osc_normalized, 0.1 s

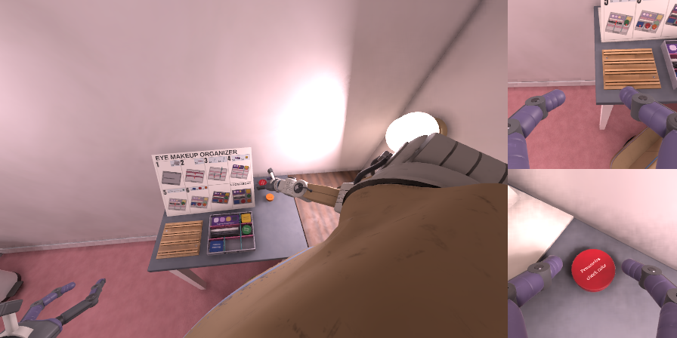R 457 -461 26, 76 -8 -64, -11 -99 0, 57, tips 0 -37 146, 0 36 146. L 390 215 260, 62 -44 -64, -58 -82 0, 52, tips 0 34 146, 0 -34 146. Base. Head -41 48. Camera 73 -52 754, 50 -44 -74, -66 -75 0

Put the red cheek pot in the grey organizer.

[-0.001, -0.002, -0.023, 0.000, 0.000, 0.000, 0.09, 0.000, 0.000, 0.000, 0.000, 0.000, 0.000, 0.000, 0.000, 0.000, 0.000, 0.000, 0.000, 0.17, 0.000, 0.000, 0.000, 0.000, 0.000, 0.000, 0.000, 0.000, 0.000, 0.000, 0.000]
